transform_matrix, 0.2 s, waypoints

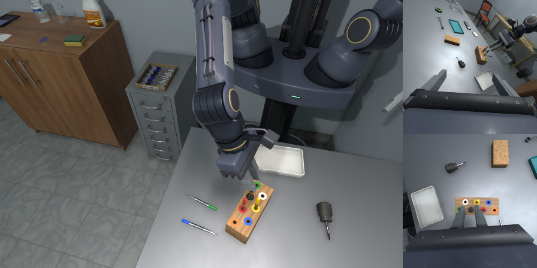R 588 42 134, 2 46 -89, 100 -4 0, 22. L 352 321 220, 73 -45 -50, -30 -88 36, 110. Camera 888 74 632, -57 -32 -75, -45 89 -3
right matrix: 0.034 0.999 0.020 0.588 0.889 -0.039 0.455 0.042 0.456 0.002 -0.890 0.134; gripper: 0.022
left matrix: 0.610 -0.297 0.734 0.352 0.115 -0.884 -0.454 0.321 0.784 0.362 -0.505 0.220; gripper: 0.110

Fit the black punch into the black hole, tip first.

right matrix: 0.033 0.999 0.020 0.588 0.890 -0.038 0.455 0.025 0.456 0.003 -0.890 0.169; gripper: 0.062
left matrix: 0.610 -0.298 0.735 0.352 0.115 -0.884 -0.453 0.321 0.784 0.361 -0.505 0.220
